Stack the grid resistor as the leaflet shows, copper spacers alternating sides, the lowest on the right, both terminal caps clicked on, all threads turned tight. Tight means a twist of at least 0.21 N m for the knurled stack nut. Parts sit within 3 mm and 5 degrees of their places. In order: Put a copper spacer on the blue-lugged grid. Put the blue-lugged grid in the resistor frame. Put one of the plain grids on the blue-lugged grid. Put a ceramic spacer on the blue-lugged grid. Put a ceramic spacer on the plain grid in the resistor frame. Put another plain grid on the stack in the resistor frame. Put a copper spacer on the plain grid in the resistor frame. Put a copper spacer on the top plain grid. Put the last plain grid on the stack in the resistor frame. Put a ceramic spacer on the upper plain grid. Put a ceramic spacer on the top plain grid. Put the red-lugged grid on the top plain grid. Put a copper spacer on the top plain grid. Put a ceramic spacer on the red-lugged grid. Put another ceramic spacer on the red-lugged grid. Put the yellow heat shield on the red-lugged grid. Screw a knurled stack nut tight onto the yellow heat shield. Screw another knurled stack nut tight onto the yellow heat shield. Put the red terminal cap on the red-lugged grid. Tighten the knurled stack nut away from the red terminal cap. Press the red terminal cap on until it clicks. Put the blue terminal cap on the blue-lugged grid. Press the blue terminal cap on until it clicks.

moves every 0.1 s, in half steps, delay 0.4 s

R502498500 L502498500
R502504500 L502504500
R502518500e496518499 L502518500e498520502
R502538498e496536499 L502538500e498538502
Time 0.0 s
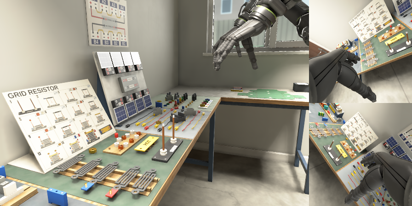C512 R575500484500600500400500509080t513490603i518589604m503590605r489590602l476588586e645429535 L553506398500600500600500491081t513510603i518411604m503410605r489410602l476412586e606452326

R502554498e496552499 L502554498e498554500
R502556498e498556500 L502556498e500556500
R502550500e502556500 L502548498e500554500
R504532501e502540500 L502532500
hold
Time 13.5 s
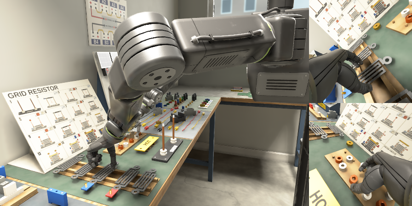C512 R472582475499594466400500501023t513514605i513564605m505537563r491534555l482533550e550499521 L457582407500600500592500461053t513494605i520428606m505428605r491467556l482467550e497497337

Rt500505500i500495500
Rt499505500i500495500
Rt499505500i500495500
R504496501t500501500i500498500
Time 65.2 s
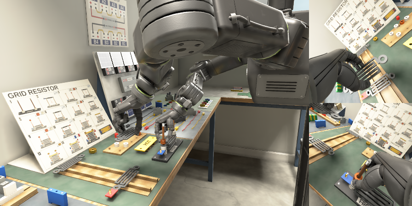C512 R505576441492594466403499522008t512524604i513551606m505538553r491535547l482535543e557521521 L479552404499600499592500461035t513485605i520438605m505438605r491464547l483468545e506485323

hold
R502500500500502500500t501507498i501493498
Rt500501500i500499500
Rt500499500i500501500
R502496502t500499500i500502500 L503498503
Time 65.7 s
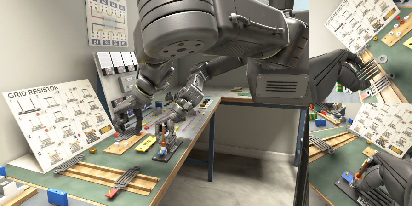C512 R505577441492594466403499522008t512524604i513551606m505538553r491535547l482535543e557521521 L479553404499600499592500461035t513485605i520438605m505438605r491464547l483468545e506485323

R503486507t500498500i500502500 L513498517
R503476515500498500500t500497500i500503500 L525498536
R499472534500496500500t500492500i500509500m500498503r500500501l500499503 L541498564
R492478556500494500500t500488500i500513500m500499503r500499505e526460540 L553498585
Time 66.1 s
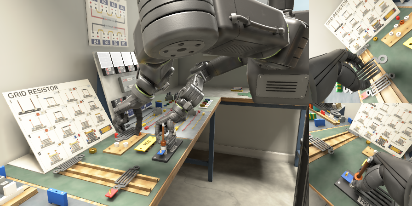C512 R505577441491594467403499523010t512523605i513553606m505538553r491535547l482535543e557521521 L479552404499600499592500461035t513485605i520438605m505438605r491464547l483468545e506485323

R476488583500492500500t500492500m500499506r500499504l501498505 L564500602
R458498599500490500500m500499506r500498504l500500503 L570500611e439478642
R433506600500488500500m500500505r500499504l500500502 L574500614e448458663
R414512594500488500500m500500503r500500504l500500501 L574500614e467436681
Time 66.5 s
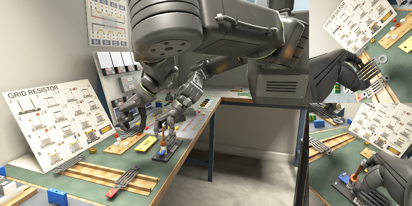C512 R505574444492594467402500522018t512517605i513559606m505537554r491535548l482535544e558519523 L483553410499600499592500461035t513485605i520438605m505438605r491464547l483468545e503485328

R402514585500486500500l500500501 L572502612e488426688
R397516580500486500500m500500501 L572504610e510424688
R395514578500486502500l501500501 L569502605500498500500e525440675
R396514576500488502500 L565502598e529468648
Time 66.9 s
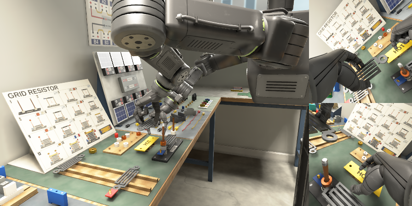C512 R497574459494594466401500516028t512511605i513567606m505536561r491533553l481534548e564512530 L494553428499600499592500461035t513485605i520438605m505438605r491464547l483468545e493482349

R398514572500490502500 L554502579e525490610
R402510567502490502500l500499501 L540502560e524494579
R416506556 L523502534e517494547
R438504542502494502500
